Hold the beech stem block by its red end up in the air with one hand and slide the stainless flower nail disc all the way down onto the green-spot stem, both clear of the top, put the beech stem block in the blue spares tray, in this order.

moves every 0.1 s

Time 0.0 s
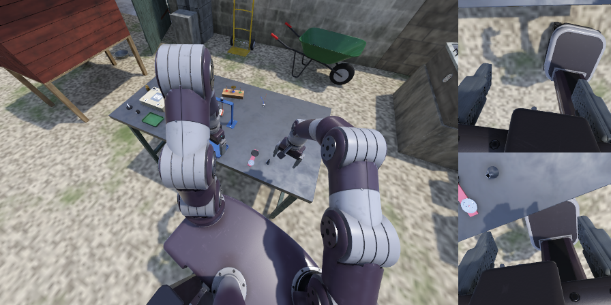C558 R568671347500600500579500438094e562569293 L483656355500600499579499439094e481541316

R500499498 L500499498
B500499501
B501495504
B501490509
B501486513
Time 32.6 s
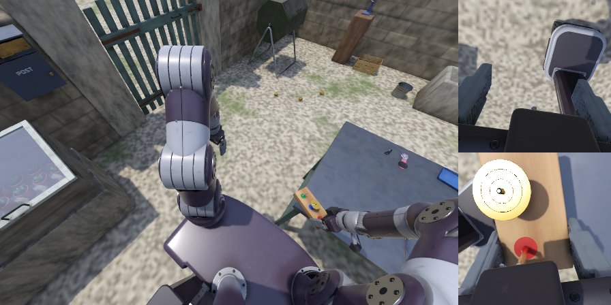C558 R599687284487595528591500542070e590567254 L484657355500600499579499439094e482541316

B546561447
B545559448
B545559448
B544558449
B543557450
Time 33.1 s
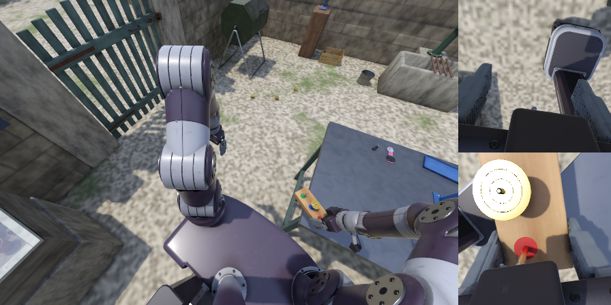C558 R599687284486595528591500542070e590567254 L484657355500600499579499439094e482541316

B542555452
B541554453
B540553453
B538551455
B537550457
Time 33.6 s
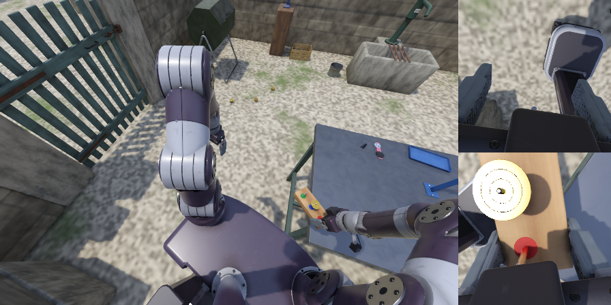C558 R598687284486595528591500542070e590567254 L483657355500600499579499439094e481541316

B535547459
B534546460
B533544462
B531542464
B529539466
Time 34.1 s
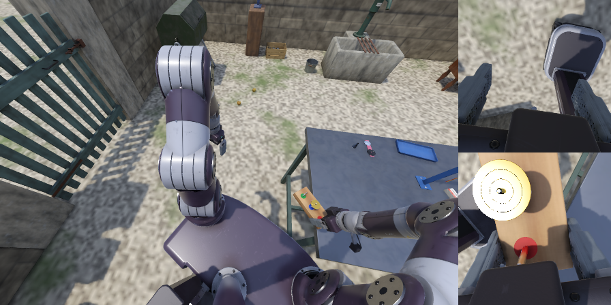C558 R598687284486595528591500542070e590567253 L483657355500600499579499439094e482541316

B527537468
B526535469
B523532472
B522530474
B520528476
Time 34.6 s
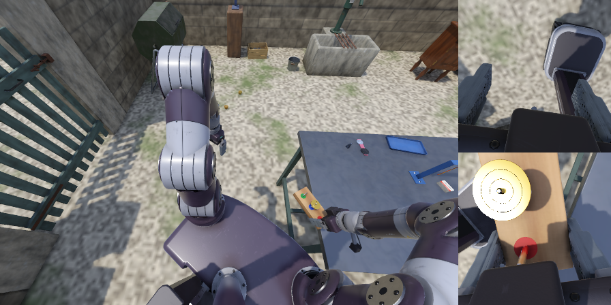C558 R598687284486595528591500542070e589567253 L483657355500600499579499439094e481541316

B518525479
B515522482
B513519484
B511516486
B510513488
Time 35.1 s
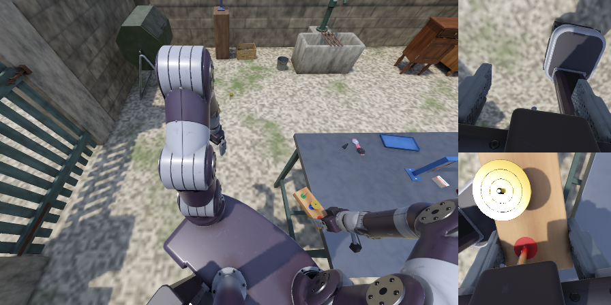C558 R598687284486595528591500542070e589567253 L483657355500600499579499439094e481541316

B507510491
B505507494
B503504496
B502502498
B502504498
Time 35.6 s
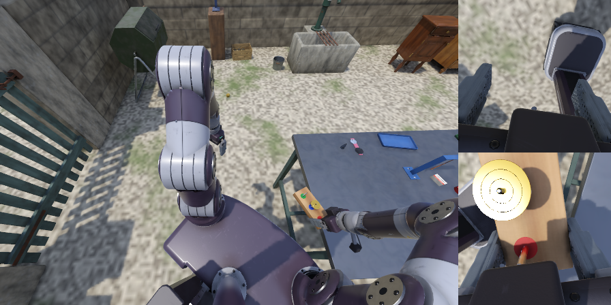C558 R598687284486595528591500542070e589567253 L483657355500600499579499439094e481541316

B504508494
B507514490
B510520486
B513525482
B516529479
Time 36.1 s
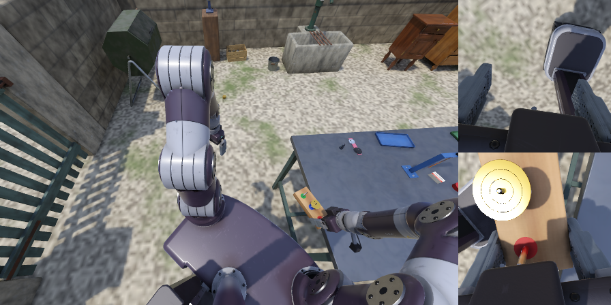C558 R598687285486595528591500542070e589567254 L483657355500600499579499439094e481541317

B518535475
B521539472
B524543468
B525547466
B528552463
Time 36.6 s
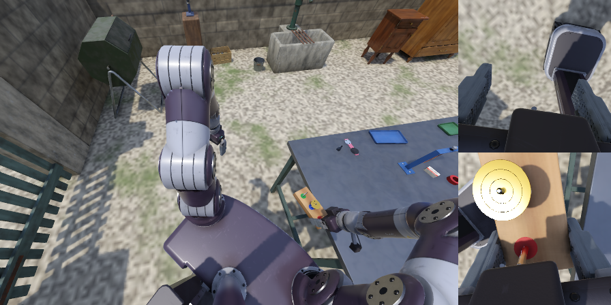C558 R598687285486595528591500542070e589567255 L483657355500600499579500439094e481541317

B530554461
B532557458
B533560456
B534561455
B535563454
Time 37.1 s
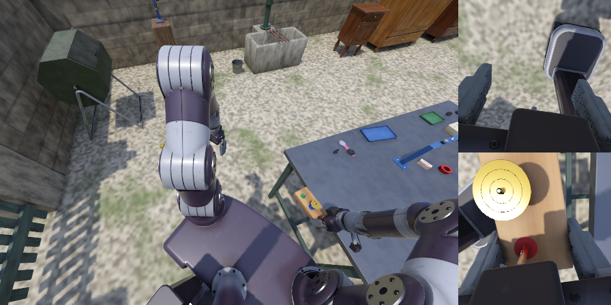C558 R598687284486595528591500542070e589567254 L483657355500600499579499439094e481541317

B536564453
B537566452
B536565452
B536565453
B536564453
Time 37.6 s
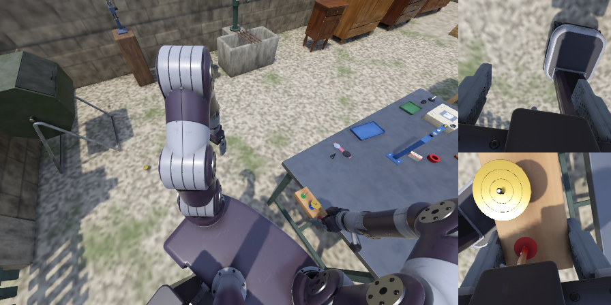C558 R599687284487595528591500542070e588567256 L484657355500600499579499439094e481541320

B536564453
B535562454
B534561456
B532559458
B530555460
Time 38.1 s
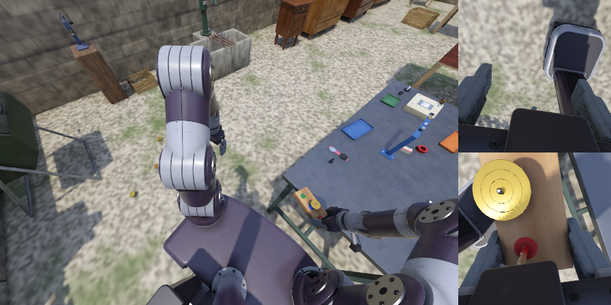C558 R598687284486595528591500542070e590567253 L483657355500600499579499439094e482541316

B529552462
B527549464
B525546467
B522541470
B520536473
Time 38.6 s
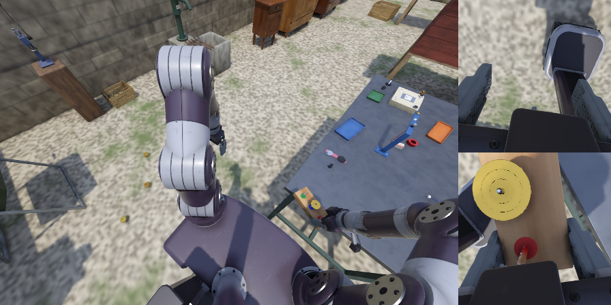C558 R598687284486595528591500542070e589567255 L483657355500600499579499439094e481541318

B517532477
B514527481
B511522484
B509517488
B506511492
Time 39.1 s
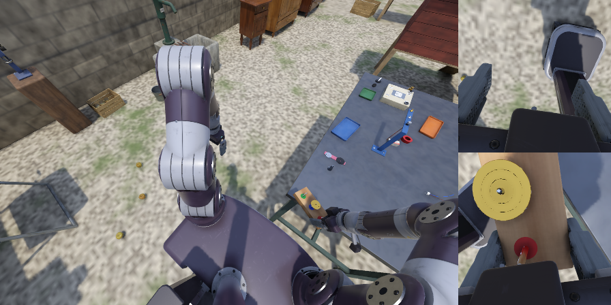C558 R598687284486595528591500542070e590567253 L483657355500600499579499439094e482541315

B503505496
B501503498
B501505495
B503509490
B505514486
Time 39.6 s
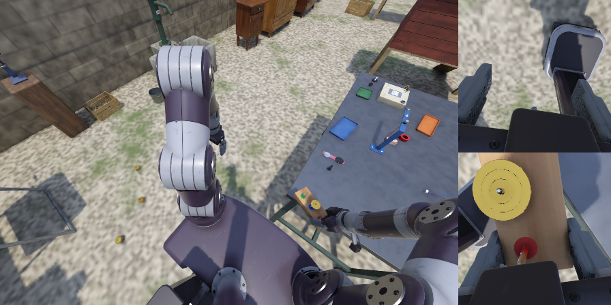C558 R598687285486595529591501542070e589567255 L483657355500600499579500439094e481541318

B507519481
B509523476
B511528470
B513532466
B515536462
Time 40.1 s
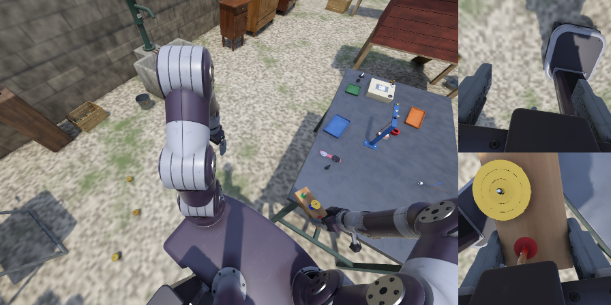C558 R598687285486595528591501542070e589567254 L483657355500600499579499439094e481541317

B516540458
B518545453
B520548450
B522551446
B523554443
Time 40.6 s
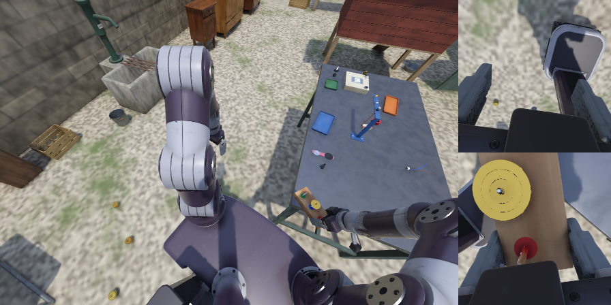C558 R598687285486595528591500542070e590567254 L483657355500600499579499439094e482541317

B524557440
B525559437
B527562433
B527563433
B528566430
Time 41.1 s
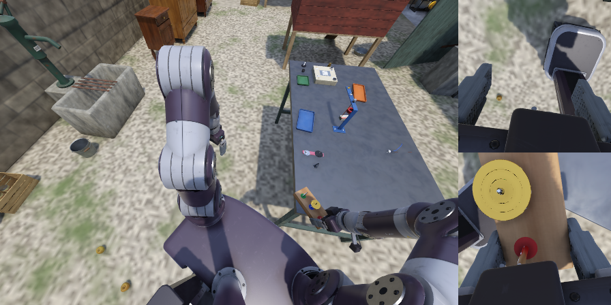C558 R598687285486595528591500542070e589567254 L483657355500600499579499439094e481541317

B529567429
B530568428
B530569427
B530570426
B531570425
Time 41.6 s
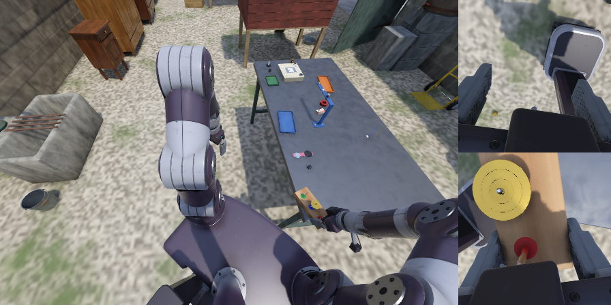C558 R598687284486595528591500542070e590567254 L483657355500600499579499439094e481541317

B531570426
B530569426
B529568427
B530568428
B529566430
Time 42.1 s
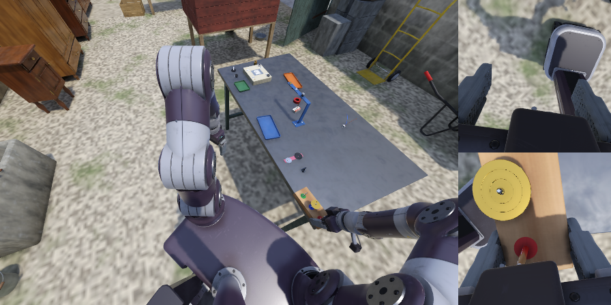C558 R599687284487595528591500542070e590567254 L484657355500600499579499439094e482541316

B528565431
B527563433
B526560436
B525558439
B523555442
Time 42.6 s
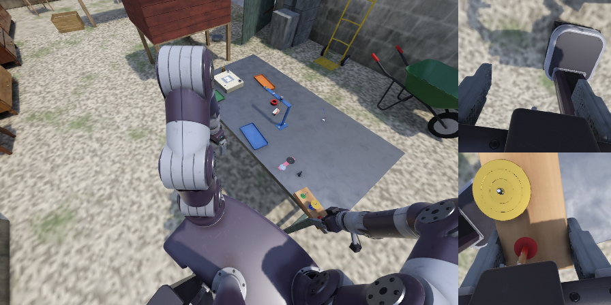C558 R599687284487595528591500542070e590567253 L484657355500600499579499439094e482541316

B522553444
B521550447
B519546452
B517543455
B515538459
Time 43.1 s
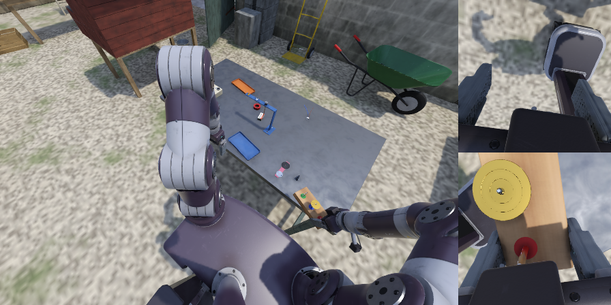C558 R599687284487595528591500542070e590567253 L484657355500600499579499439094e482541316

B514534464
B512530468
B510526473
B508522478
B507517483
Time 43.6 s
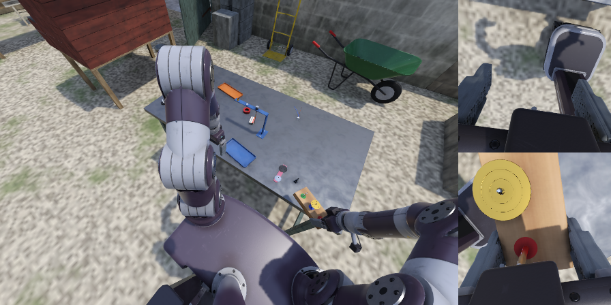C558 R598687284486595528591501542070e589567253 L483657355500600499579499439094e481541316

B505512487
B503507492
hold
hold
hold
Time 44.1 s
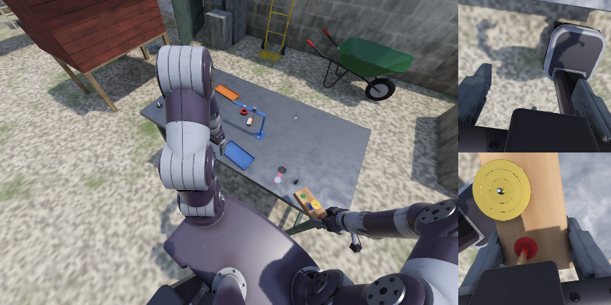C558 R598687284486595528591501542070e589567253 L483657355500600499579499439094e481541316

hold
hold
L501500500500500500463
L513505497
L527510495
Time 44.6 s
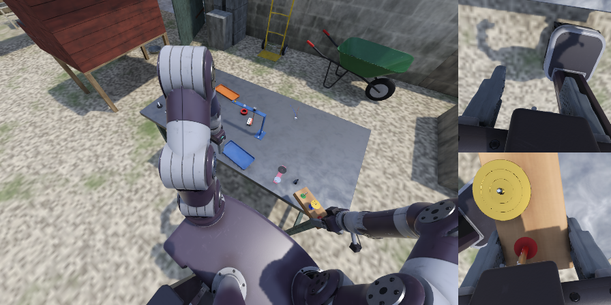C558 R598687284486595528591500542070e590567254 L486658355500600499579499439057e483542317

L541515494
L551519493500499499500
L556521492
L557521491
L557522491501499499500
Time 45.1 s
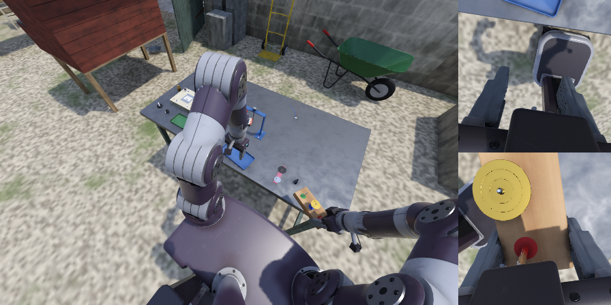C558 R598687284486595528591500542070e589567254 L511668351499600499580500440057e498548322

L559522491
L559522491
L558521491
L558521491500499498500
L559522491
